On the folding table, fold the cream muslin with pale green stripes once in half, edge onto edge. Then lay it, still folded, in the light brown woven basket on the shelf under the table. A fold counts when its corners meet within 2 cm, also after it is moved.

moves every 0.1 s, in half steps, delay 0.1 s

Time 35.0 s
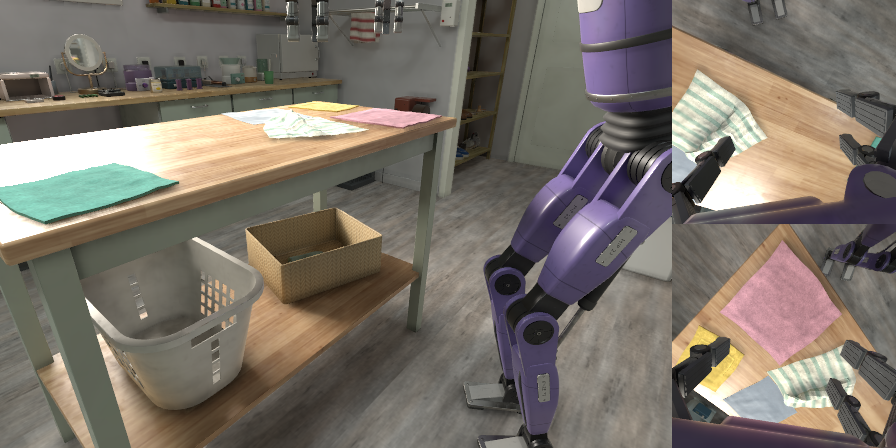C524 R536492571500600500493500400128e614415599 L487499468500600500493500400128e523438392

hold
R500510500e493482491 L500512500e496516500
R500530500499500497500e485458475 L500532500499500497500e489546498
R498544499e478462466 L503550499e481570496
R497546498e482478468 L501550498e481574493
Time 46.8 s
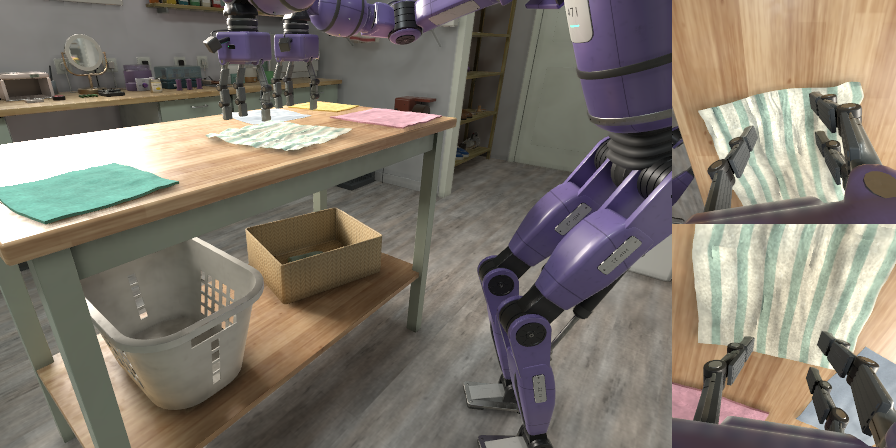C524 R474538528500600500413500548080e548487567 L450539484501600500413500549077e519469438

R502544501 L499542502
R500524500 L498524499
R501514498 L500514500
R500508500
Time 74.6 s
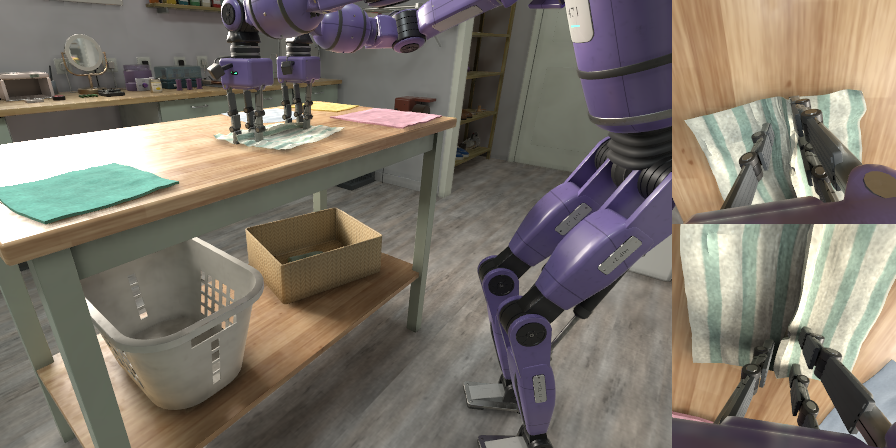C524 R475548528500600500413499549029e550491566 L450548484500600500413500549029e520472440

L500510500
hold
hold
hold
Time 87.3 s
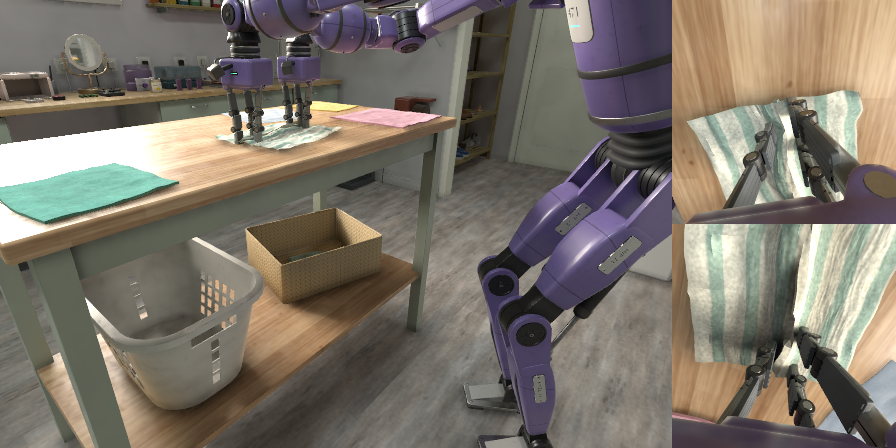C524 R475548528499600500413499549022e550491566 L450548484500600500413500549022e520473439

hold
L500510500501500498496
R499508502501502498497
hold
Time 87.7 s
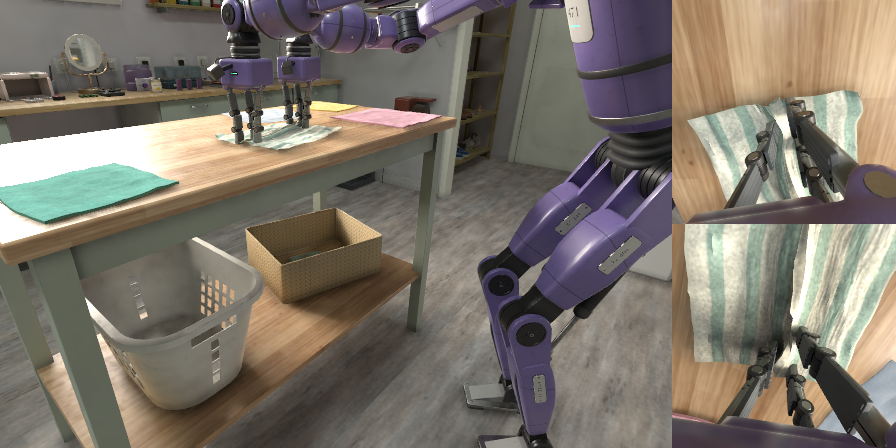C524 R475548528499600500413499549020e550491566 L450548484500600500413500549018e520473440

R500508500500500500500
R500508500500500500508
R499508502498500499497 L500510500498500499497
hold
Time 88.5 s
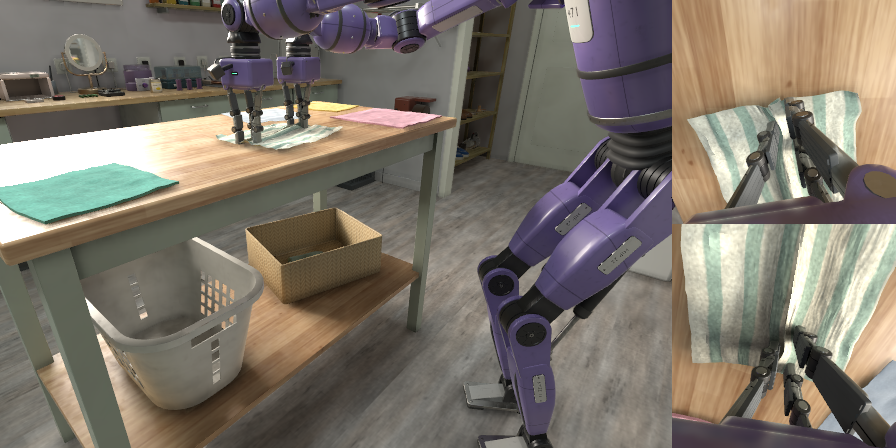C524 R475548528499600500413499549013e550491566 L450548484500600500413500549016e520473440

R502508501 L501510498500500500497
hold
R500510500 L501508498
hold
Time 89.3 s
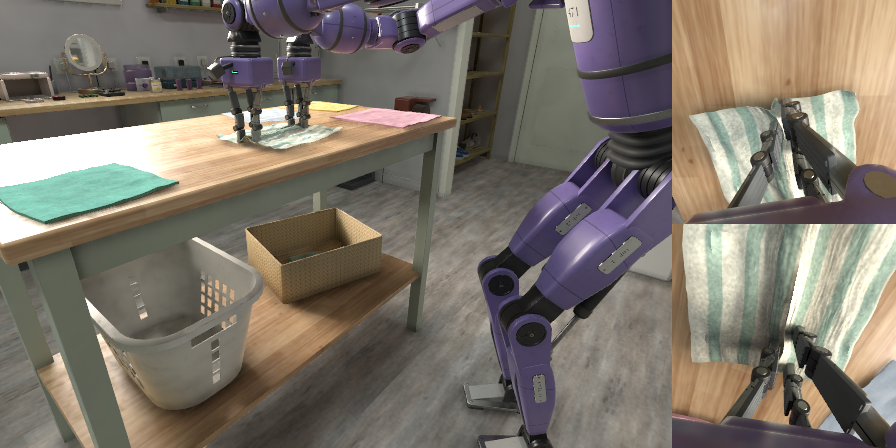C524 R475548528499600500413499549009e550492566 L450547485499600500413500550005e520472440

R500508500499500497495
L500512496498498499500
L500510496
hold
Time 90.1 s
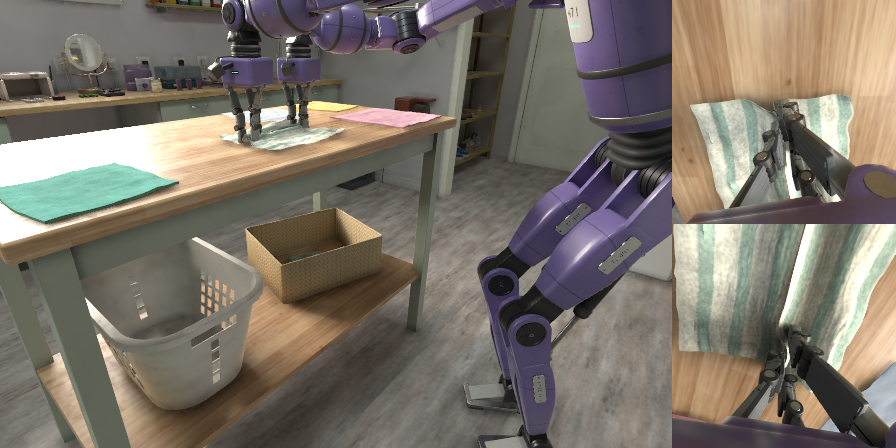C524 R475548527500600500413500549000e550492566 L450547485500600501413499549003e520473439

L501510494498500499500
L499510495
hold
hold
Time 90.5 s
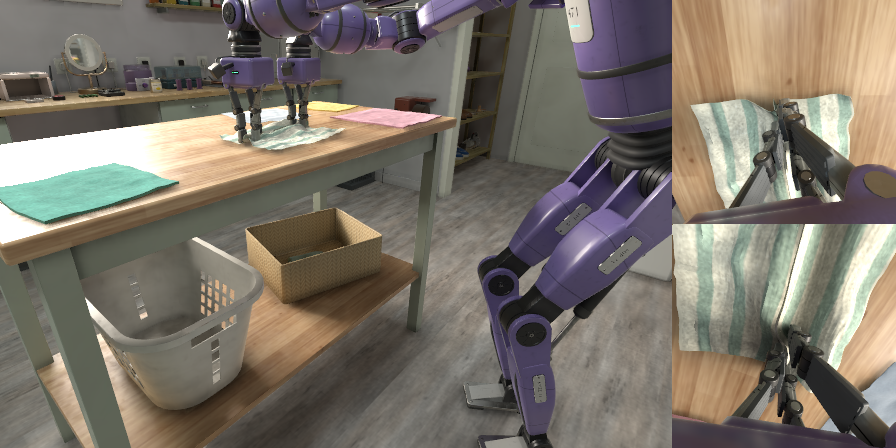C524 R475548527500600500413500549000e550492566 L450547485500600501413500549003e520473438

hold
hold
hold
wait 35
R500506504500500500540 L499512495498500499540
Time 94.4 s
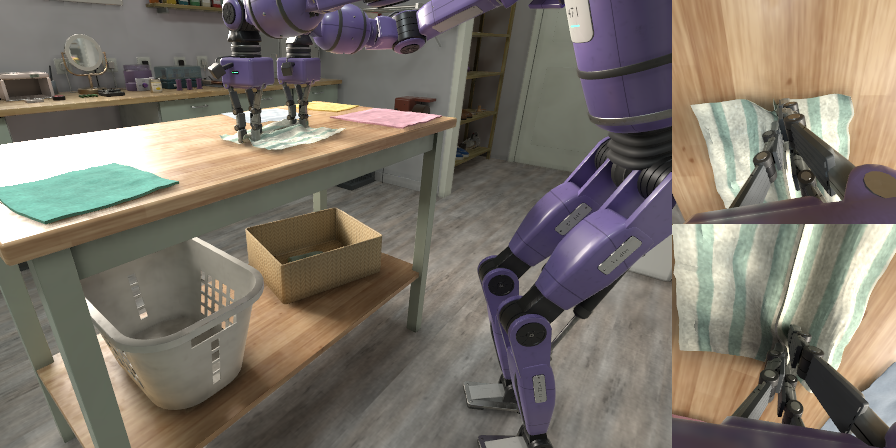C524 R475548527500600500413500549000e550492566 L450547485500600501413500549003e520473439

R500506504500500500540 L499514495498500499540
R500504504501500498540 L499514495497500501540
R501504505501500498540 L499512495497500501540
R501504503500500500540 L499510495498500499540
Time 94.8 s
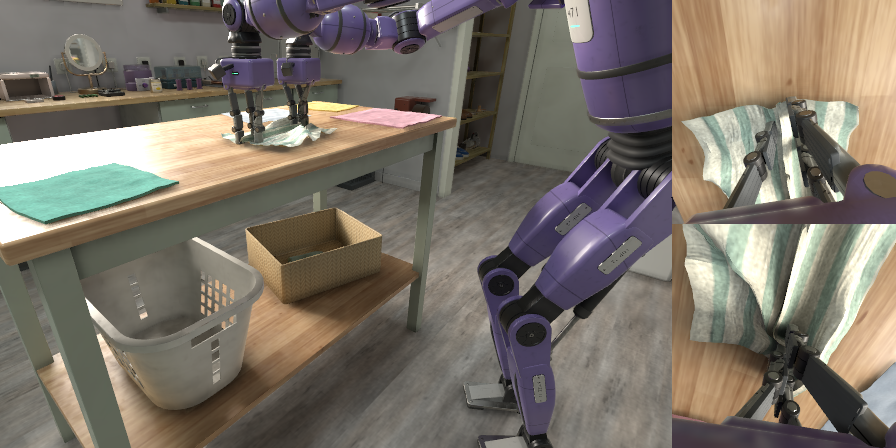C524 R475549527500600500413500549000e550492566 L450548485500600500413500550038e520473439

R499504502500500500540 L499512497500500500538
R499508502500500500540
R499510502500500500540
R499510502500500500526
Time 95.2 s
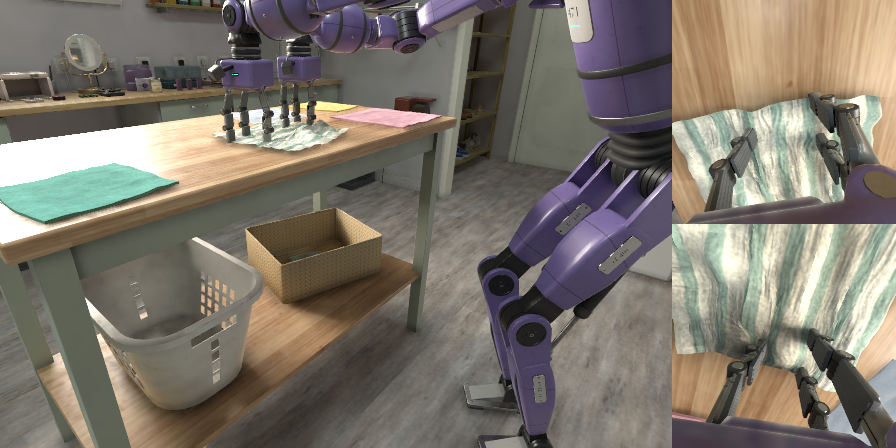C524 R475548528499600500413499550064e550492566 L450549484500600500413500550076e520473439

hold
hold
hold
hold
R498498499 L501500498
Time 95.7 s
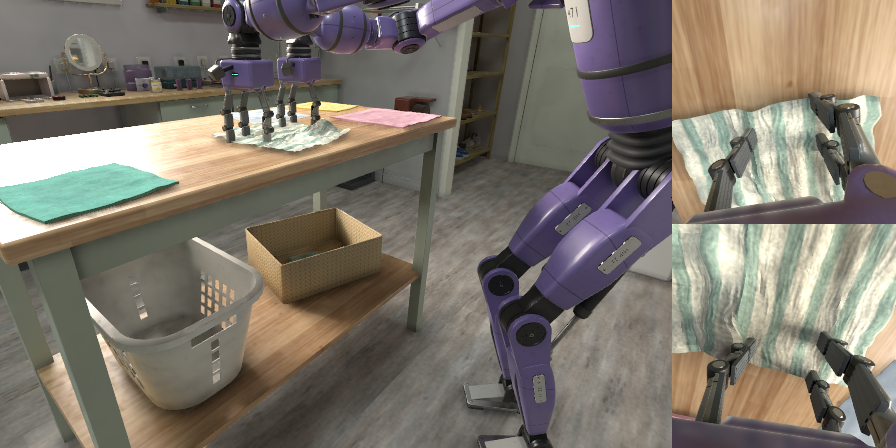C524 R475548528500600500413499550076e550492566 L450549484499600500413500550076e520473439

R500488500 L501492498
R502472497 L500478500
R509460493500502500500 L503466499
R519468488498506499500 L511468497501506498500
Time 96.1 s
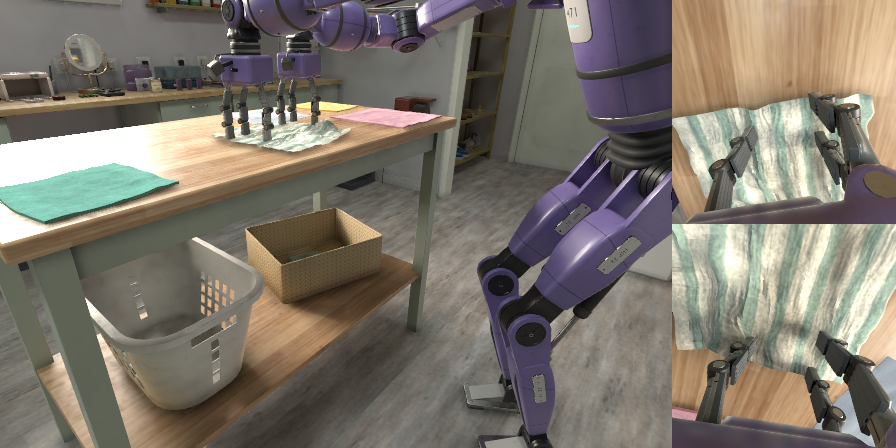C524 R475544527499600500413499550076e550491566 L450545484499600500413500550076e519472436

R525482482498510499500 L515476495499510497500
R520494486501508498500 L514486496499508497500
R511496493501504498500 L508494498500506500500
R506500497 L505500499
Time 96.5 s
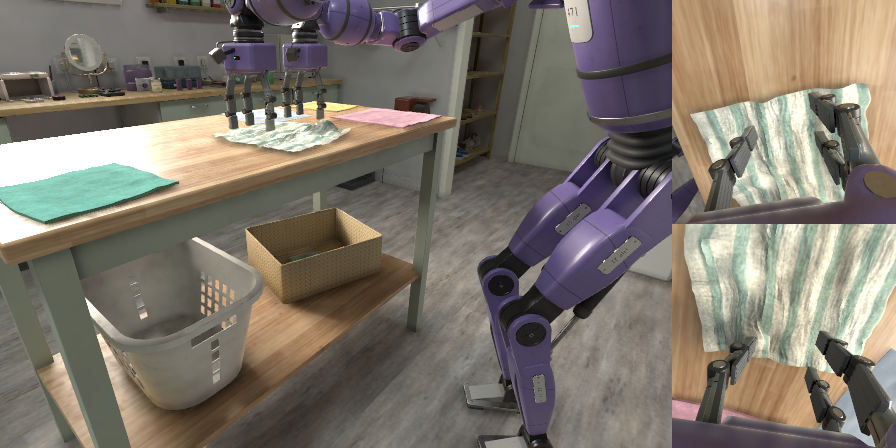C524 R480540524500600500416500555076e551490568 L453540483500600500417500555076e517470430

R501500498498502499500
hold
R500502500500500500500
hold
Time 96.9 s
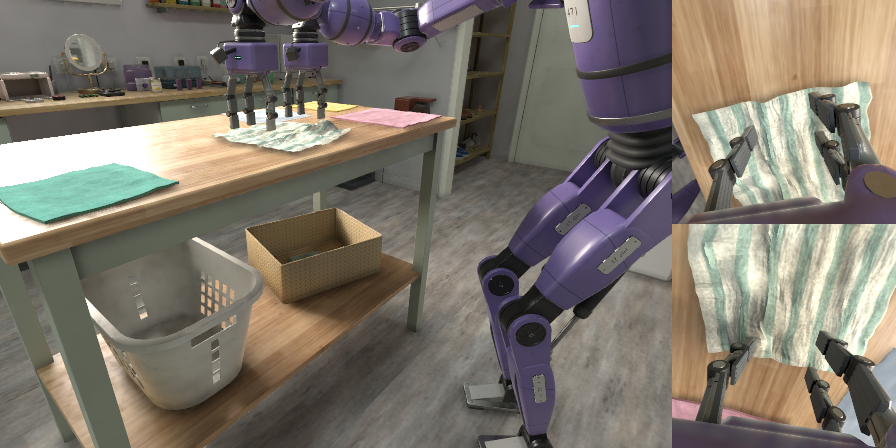C524 R480540524500600500417500555076e551491568 L453540483500600500417500555076e517470429

L500500500
R500504500 L500502500
R499508502 L500508500
R499516502500498500500 L500516500
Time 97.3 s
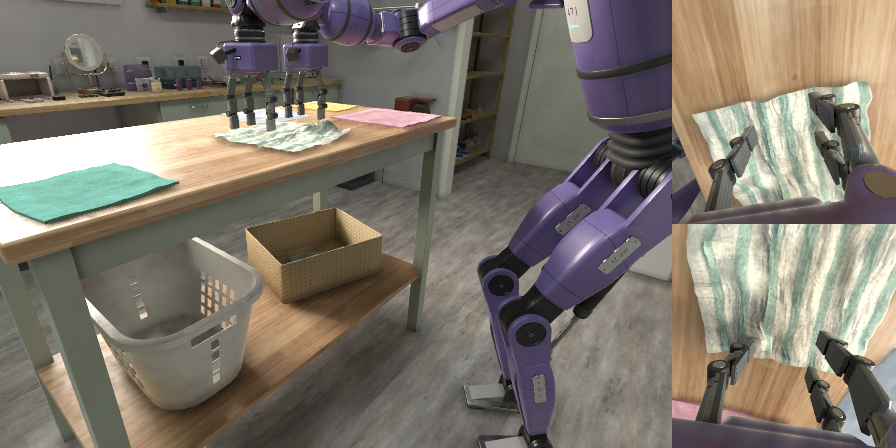C524 R480541524500600500417500555076e551491568 L453541483500600500417500555076e517471429

R499524502 L500524500500498500500
R499528502500498500500 L500528500
R497526501 L500526500500498500500
R497520501 L500520500
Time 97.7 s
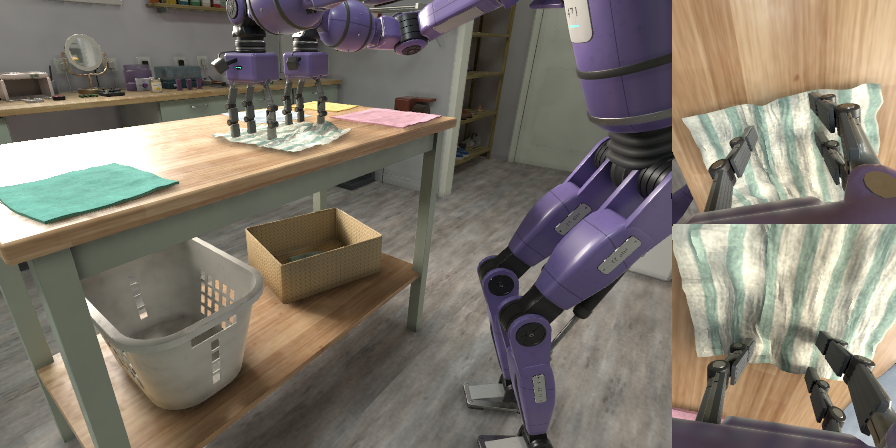C524 R480546524500600500416500554076e552493567 L453546483500600500416500554076e518473431

R499514502 L502514501
R500508500 L500508500
hold
hold
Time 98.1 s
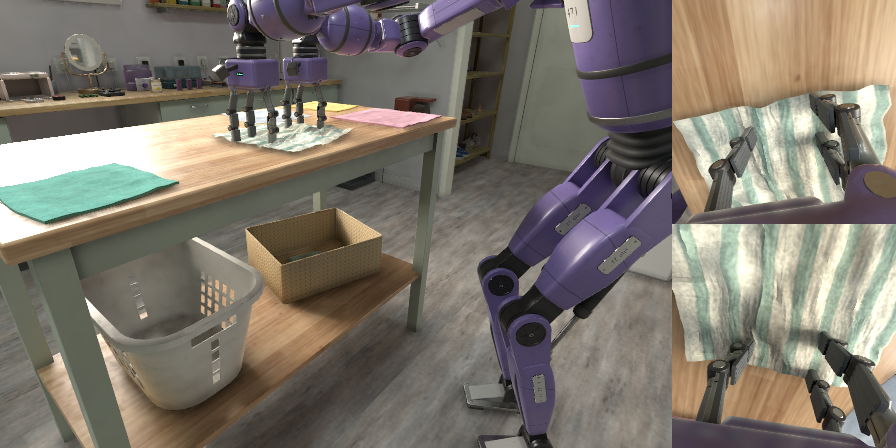C524 R480548524500600500416500554076e552494567 L453548483500600500416500554076e518474431

hold
R500502500 L500502500
R500504500 L500504500
R500506500500498500500 L500506500
R500508500 L500508500
hold
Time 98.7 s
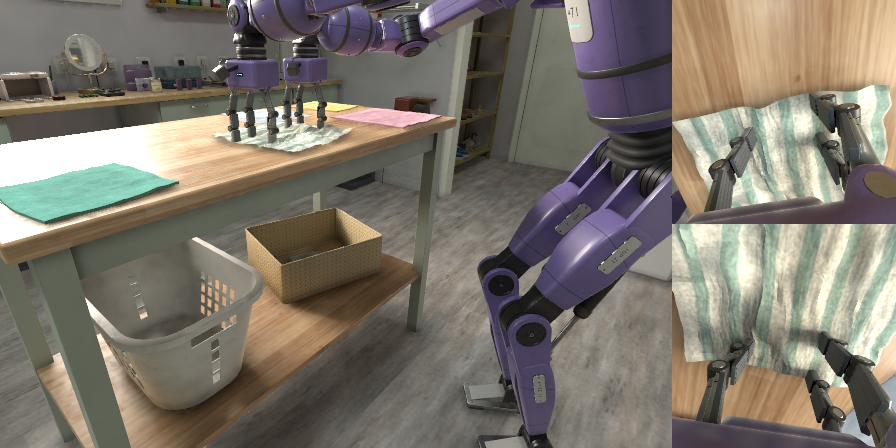C524 R480548524500600500416500553076e552494567 L453549483500600500416500554076e518474432

hold
R500508500500500500496 L500508500501500498496
hold
R503506499500500500490 L503508499500500500490
R503508499500500500490 L504506498500500500490
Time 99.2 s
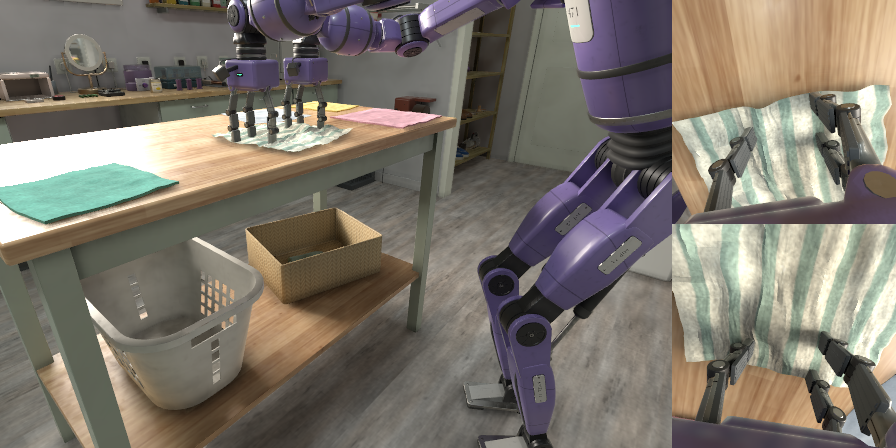C524 R480548524500600500416500554076e552494567 L453548483500600500416500554074e518474431

R503508499500500500490 L504508498501500498495
R502510501500500500496 L501510498
R502508501500500500493 L501510498500500500496
R503508499
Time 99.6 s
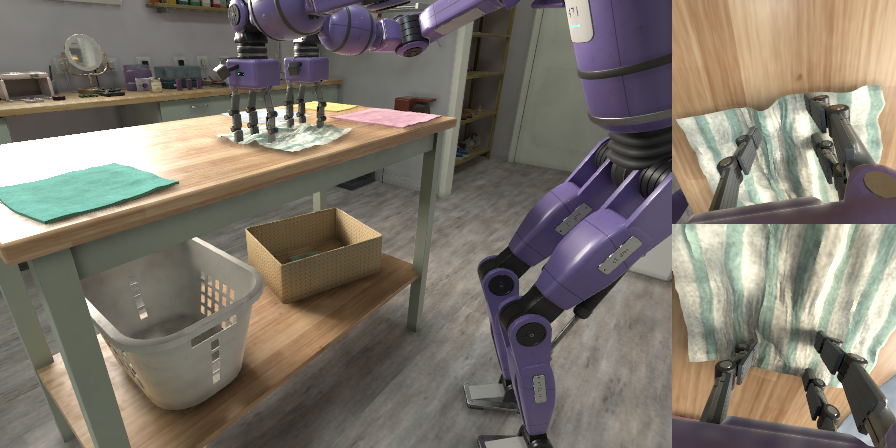C524 R480548524500600500416500554066e552494567 L454548483500600500416500554062e518474430

R503508499500500500490 L502510497501498498496
hold
R502510501500500500497 L501510498
hold
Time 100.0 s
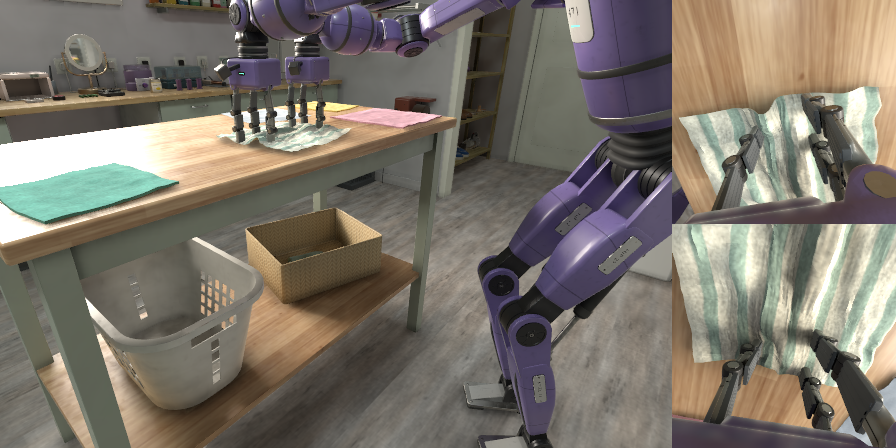C524 R481548524500600500416500554055e553494567 L454548483500600500416500554056e518474429

hold
R500510500500500500496 L501510498498500499493
hold
R502508501500500500495 L501510498501500498496
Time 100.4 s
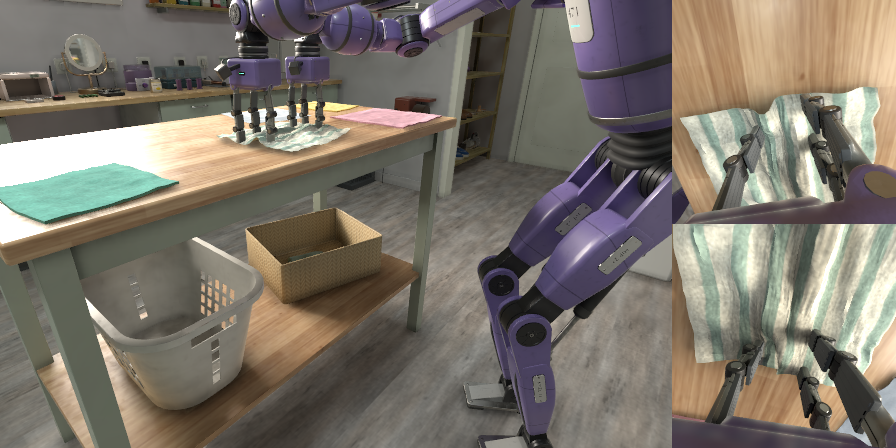C524 R481548523500600500416500554050e553494567 L455548483500600499416500554050e518474429

R503508499 L502510497
R503508499500500500497 L504510498501500498496
L505510496
R503508499500500500495 L502510497498500499495
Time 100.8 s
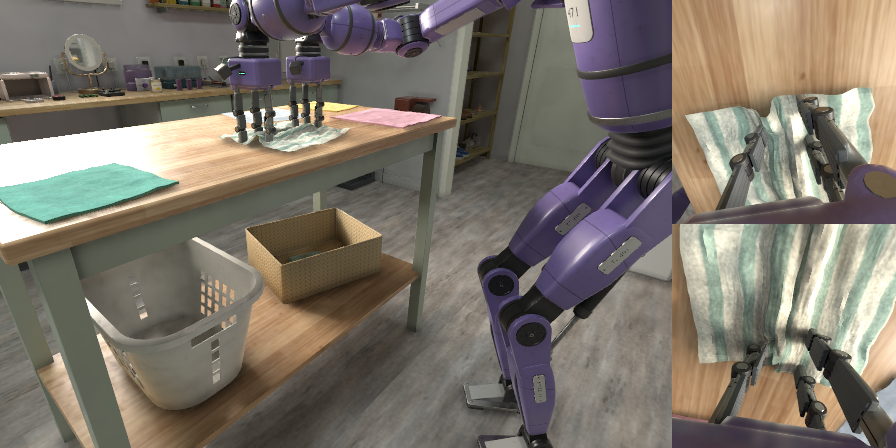C524 R481548523500600500416500554042e553494567 L455548482500600500416500554042e518475427

L502510497
R503510499501500498496 L504510498501500498497
R503508499
R503508499500500500496 L502510497501500498495
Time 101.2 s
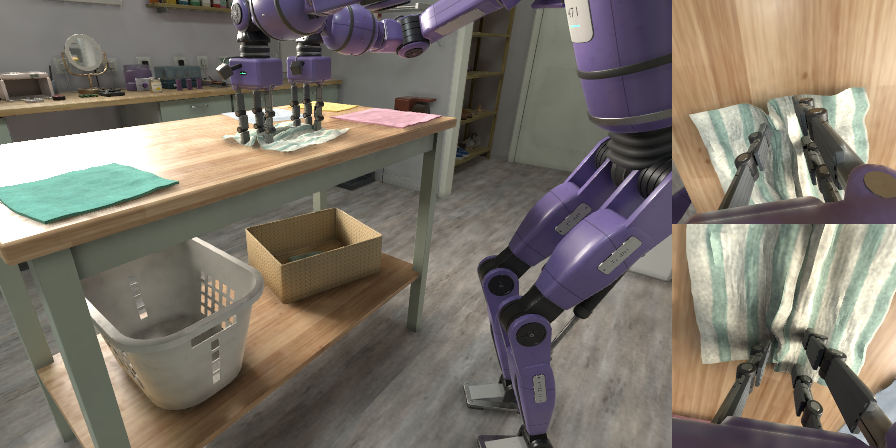C524 R482548523500600500416500554034e553494567 L456548482500600500416500554034e518475426

R503508499 L504508498
R503508499501500498495 L502508497498498499497
L502508497
R503508499500500500496 L502508497501500498495
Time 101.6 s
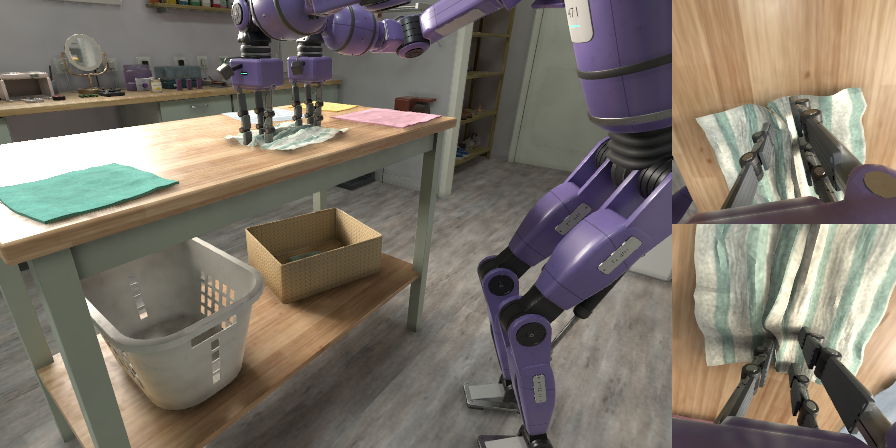C524 R482548523500600500416500554026e553495567 L456548482500600500416500554026e518475426

L502508497
R503506499501500498496 L502508497500500500497
R503508499 L502508497
R503508499501500498495 L502508497499500497495
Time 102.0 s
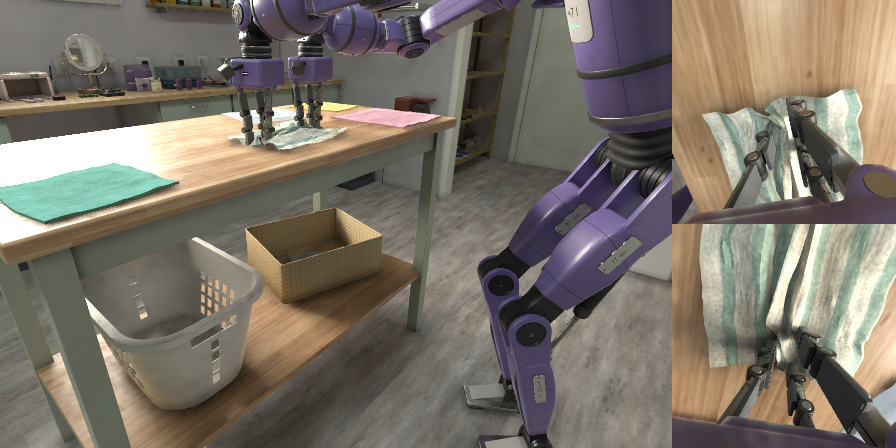C524 R483548522499600500416499554019e554495568 L457548482499600500416499554019e518475424

R505508499 L502508497
R505508499501500498493 L502508497500500500493
R504510500499498497493 L503510495500500500493
R503510499499498497495 L501510494498498499495
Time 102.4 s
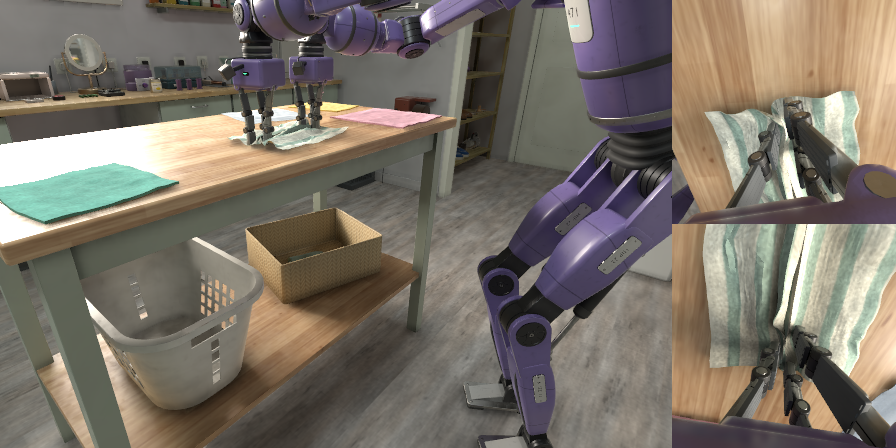C524 R483548522499600500416499554007e554495568 L457548482500600500416500554007e518475423

R503508502501500498500
L499508495500500500500
hold
hold
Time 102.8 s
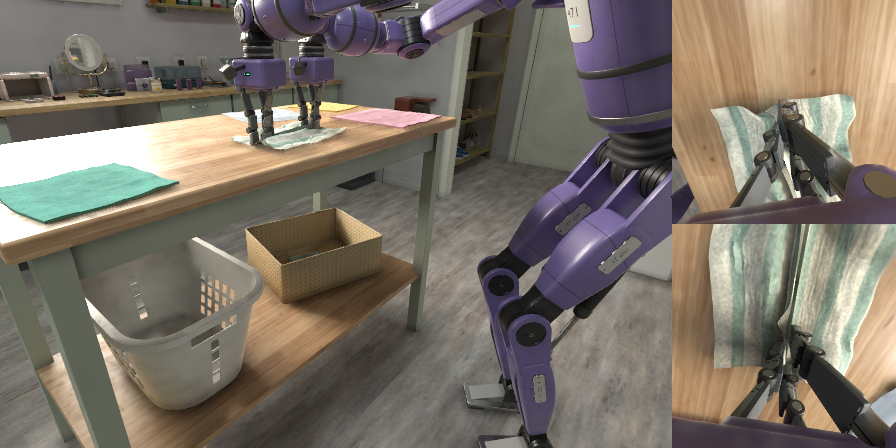C524 R483548521499600500416499554002e554495568 L458548481500600501416500554002e518475423

R501508503
hold
L498508496498500499500
hold
hold
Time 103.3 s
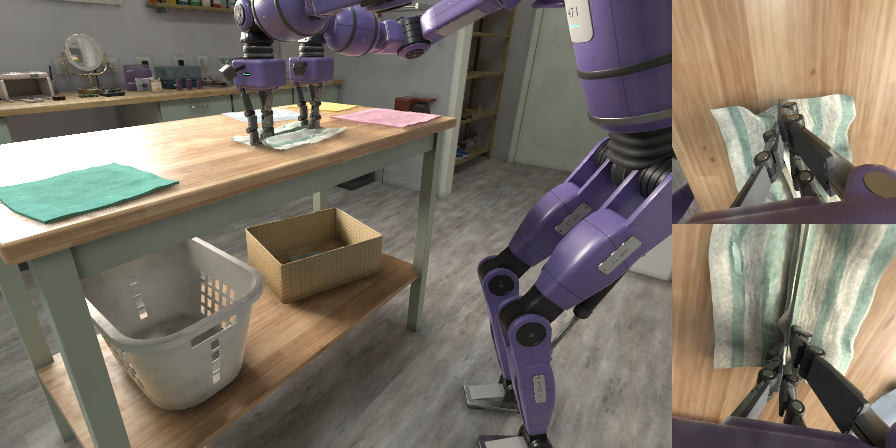C524 R483548521499600500416500554002e554495568 L458548481500600501416500554002e518475423

R501502503 L498502496499500502500
R501494503504502500500 L496496495501500503500
R500480504505502503500 L496482495503500506500
R500466504506500506500 L496466495504500509500
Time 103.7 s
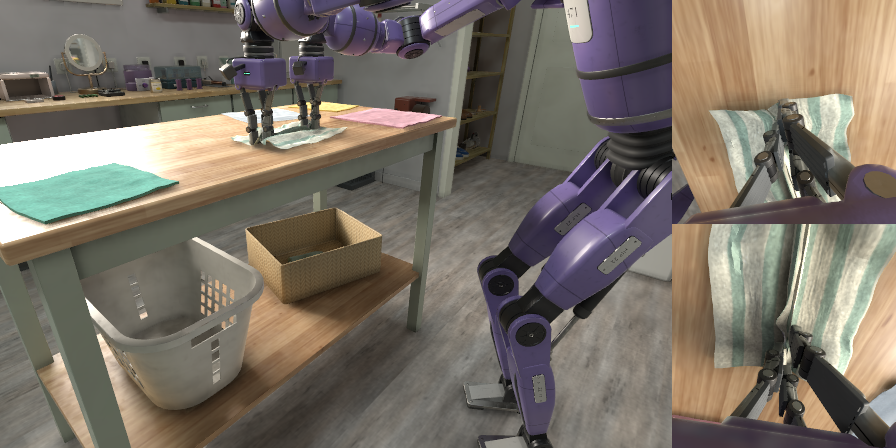C524 R483546522498600502416498554002e554495568 L457546481498600502416497554002e517475420

R497458505508500510500 L493456496505500512500
R494454506509500512500 L490454497506500513500
R489452510511500513500 L484452500508500514500
R484452511511500516500 L478452501509500517500
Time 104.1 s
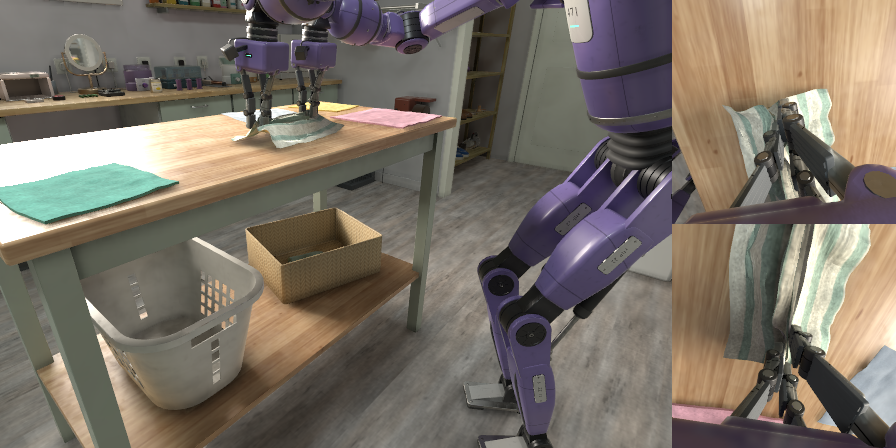C524 R482536522489599508417487553002e553491570 L456536482489599507417486554001e516471412

R477450515512500519500 L472450504511500520500
R470448519516500521500 L463448508515500523500
R463450523518502525500e491470507 L454448510515500525500
R458456524520502528500 L451456513516500528500
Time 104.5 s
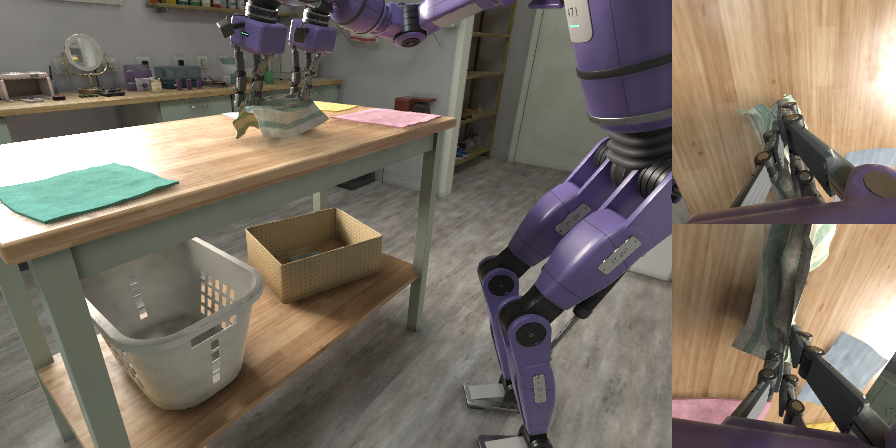C524 R475525525473595518421468551002e551486571 L449525485473595518421467552001e516468406

R453468525520502528500 L446468512518500529500
R451480527520502528500 L445480514519500530500
R450492526520500528500 L442492515518500532500
R450502526520500528500e503516495 L442500515518500532500
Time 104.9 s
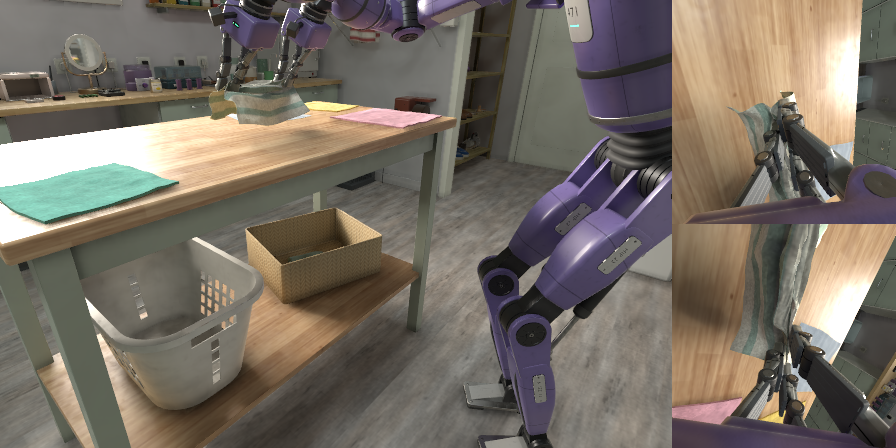C524 R464520530454583531430444545002e550484571 L438520489453583531431444546001e517470403

R449506528521502531500e505538487 L441506517519500530500
R449510528521502531500e509554480 L441510517519500530500
R453516525520502528500e513556478 L444516513518500532500
R460522521520502528500e516554477 L453522509518500532500
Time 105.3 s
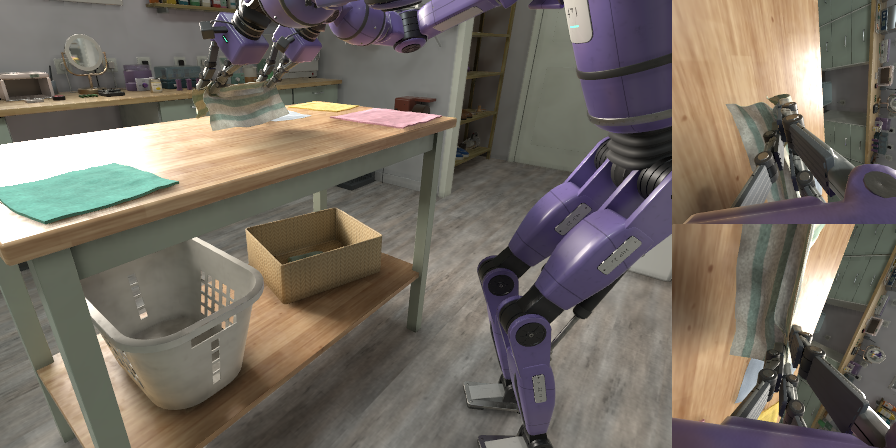C524 R453522534437566542445425536002e552494566 L426522494437565542446424537001e519478404

R487534506516502524500e526564476 L481534493515498523500
R517544491511500513500e536576475 L509544480508498514500
R533542483507500509500e542576472 L526544471504498509500
R539540481e544574468 L533542468501498505500
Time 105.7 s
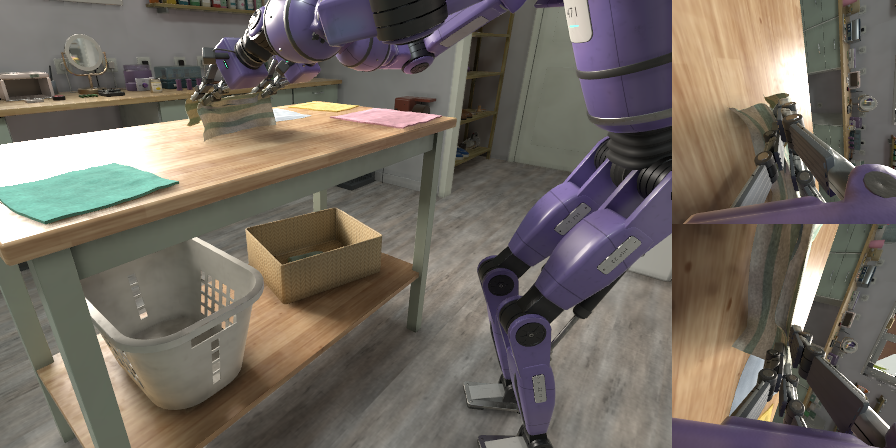C524 R454531532430555546454416530002e559509560 L427531492430554547455416531001e523489399

R540538479e545570464 L534536466
R543540479e547568460 L536540466
R544534477e549564457 L535534465
R544532477e548560454 L537532464
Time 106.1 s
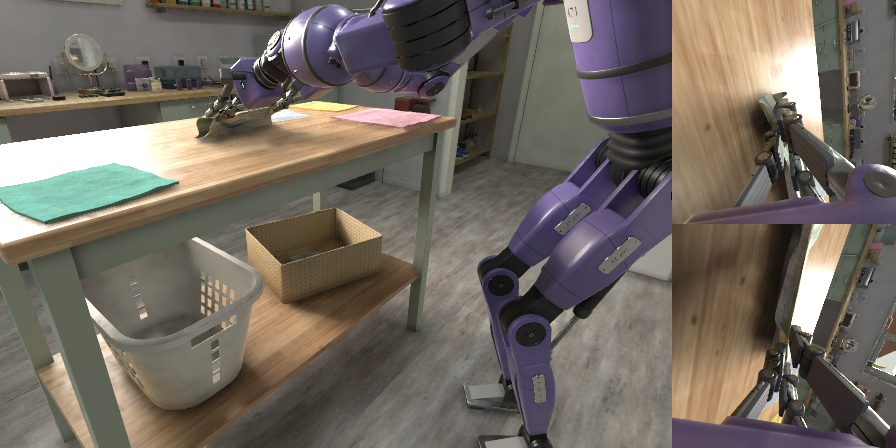C524 R462539527430554546455416530002e568524552 L435538487430553547456415530001e529496390

R544528477e549552457 L537530464
R544526477e547546460 L537528464
R542520480e544540461 L534520466
R539518481e541536462 L532518470
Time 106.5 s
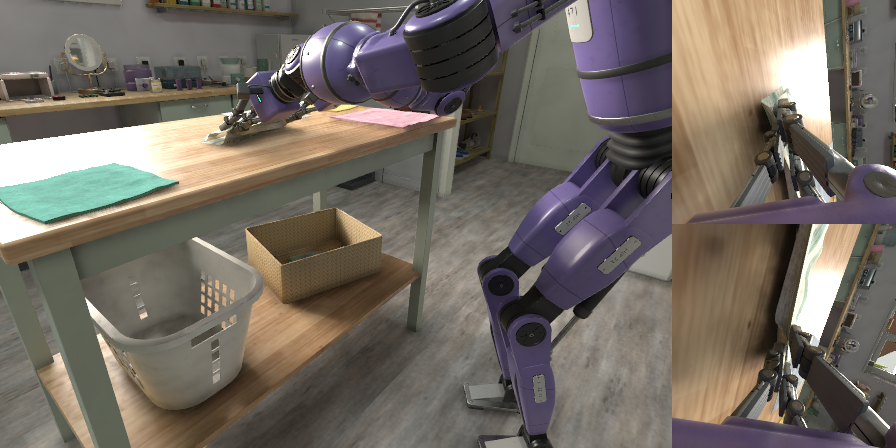C524 R471544521430554546455416530002e578534543 L445544480430553547456415530001e535501382

R532510484e534526466 L524510475
R527510490e527520474 L519510476
R517506494e521514480 L511506481
R512504500e516512481 L505506487
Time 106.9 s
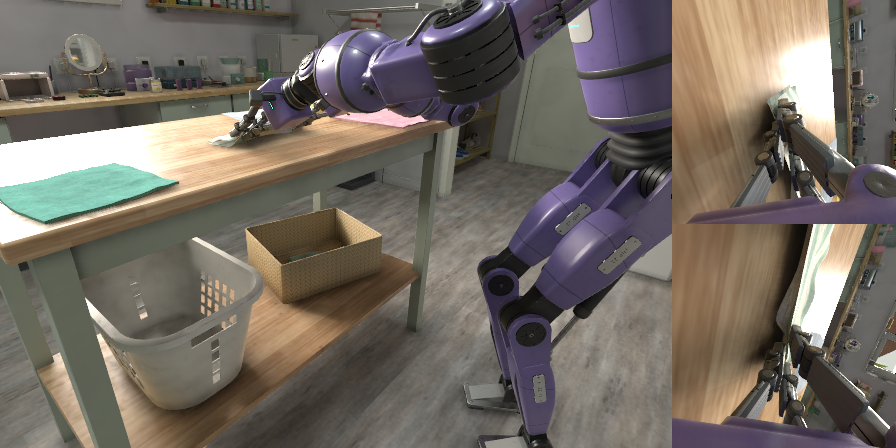C524 R477546517430554546455416530002e585539537 L450546477430553547456415530001e539503377

L499502490
R504502505503502499500
hold
hold
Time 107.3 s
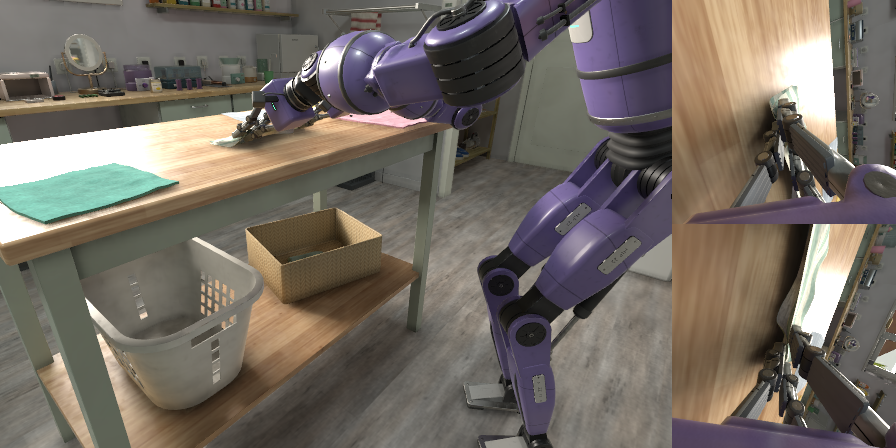C524 R477546517430553547455415529002e586540535 L450546477430553547456415530001e539503377

R500498507500502500520 L493498491499498502521
R498494508500502500540 L491494495499498502540
R495490509501502498540 L489490496498498499540
R494486510501502498540 L488486497498498499540
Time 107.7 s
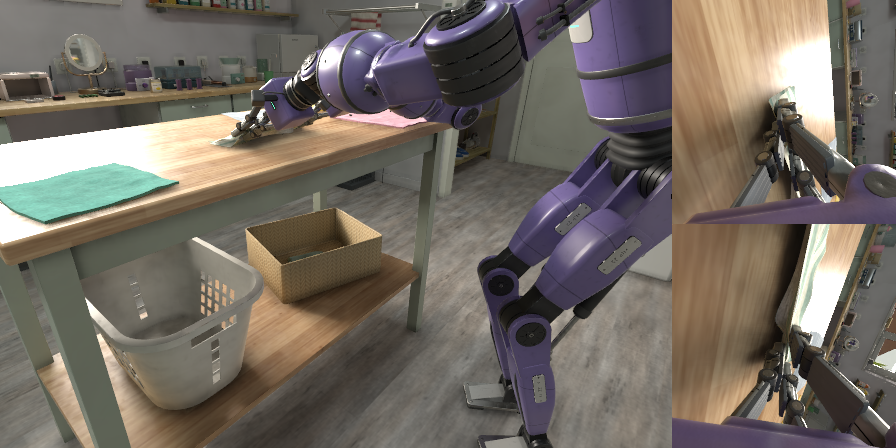C524 R477545518430554547455416529008e585539535 L449545476430553547456415530002e538502377

R493486508500500500537 L491486504500500500540
R496486502 L495486504500500500530
R509488493 L508488495
R521488484 L524490484
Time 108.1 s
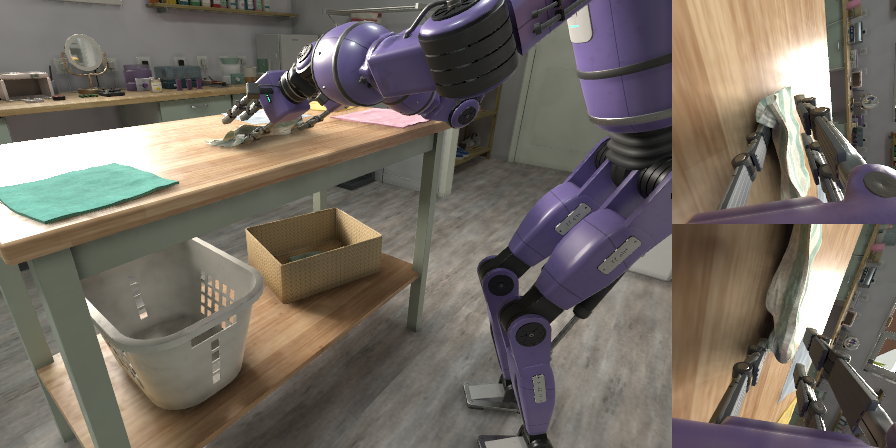C524 R477542518430554547455416530045e584539535 L449542476430554547456416530041e538501377

R535488476e511506493 L536490475
R542482472500500500505e516508489 L540484472
R549466468499494495500e523516465 L540482472
R550448467494490490507e512512463 L534476469
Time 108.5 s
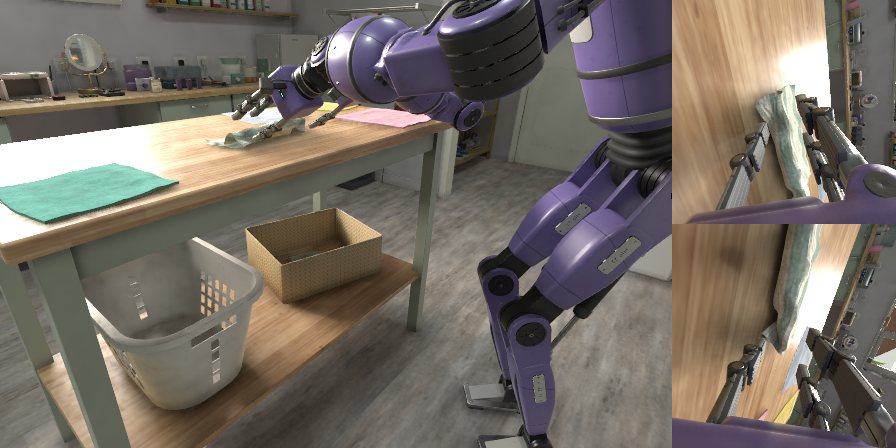C524 R486537512430555545453416529050e588541531 L457538471430553547456415530044e542500369

R534448478493482484500 L520478458498500496500
R511460493496476479504 L504478454496500495500e502454462
R498476503499472478500 L495484458497500494500
R491484507501470479500 L491486460497500494500
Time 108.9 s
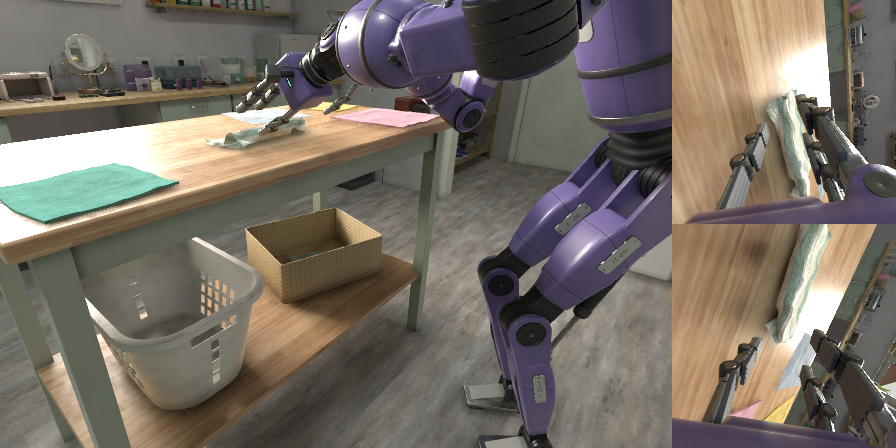C524 R490528509432566531438425522061e584540531 L459534461431556545453417532044e544492360

R490490508502470480500 L494490471
R489494510502470480504 L497492482499500497500
R488498512505470480500
R487498511504472481500
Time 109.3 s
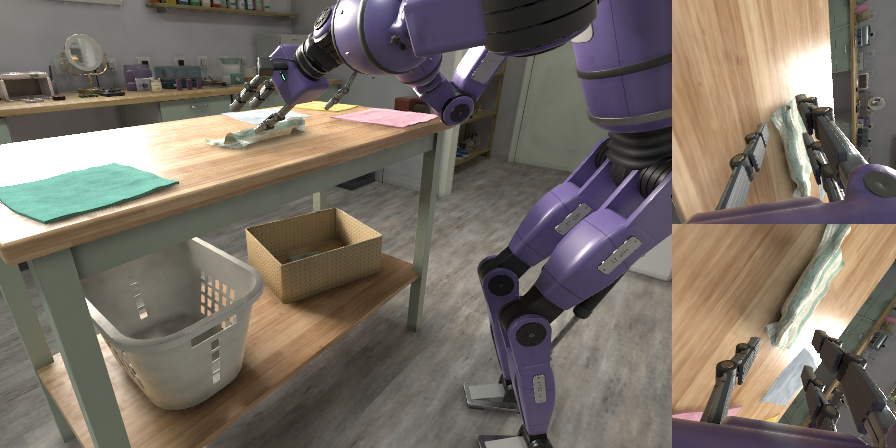C524 R488526511437576518424435504065e578536537 L458532456432559545451419532044e545488357

R487500511504472481500e473476530
R487500511504470481500
R487500513504470481500
R487502511504470481504
